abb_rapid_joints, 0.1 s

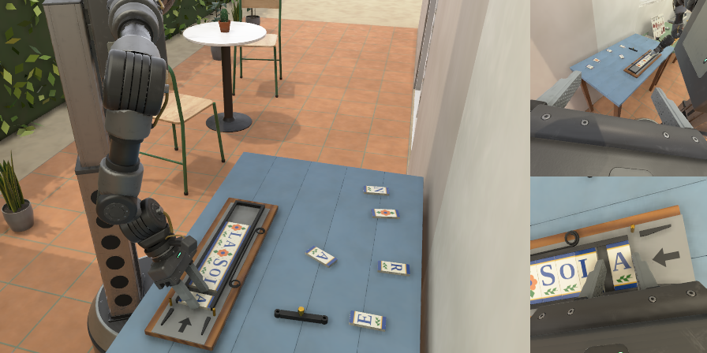R joints 25 90 -130 98 45 -21 -71, 129 -680 35, 44 -26 -86, -49 -87 1, 42. L joints 19 64 27 140 -64 41 -98, 340 257 495, 16 -93 -33, -98 -11 -17, 110. Torso joints 902. Camera 102 -1443 798, 19 83 -53, 97 -23 0
T_ROB_R: MoveAbsJ [24.6,89.8,-130.2,98.2,44.7,-20.9,-70.7], vmax, fine, tool0;
T_ROB_R: g_MoveTo 41.7;
T_ROB_L: MoveAbsJ [19.0,63.7,26.6,140.2,-64.1,40.9,-97.8], vmax, fine, tool0;
T_ROB_L: g_MoveTo 110.0;
Set_torso [902.2];

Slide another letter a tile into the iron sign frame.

T_ROB_R: MoveAbsJ [24.7,89.8,-130.0,98.6,44.6,-21.1,-70.9], vmax, fine, tool0;
T_ROB_R: g_MoveTo 41.8;
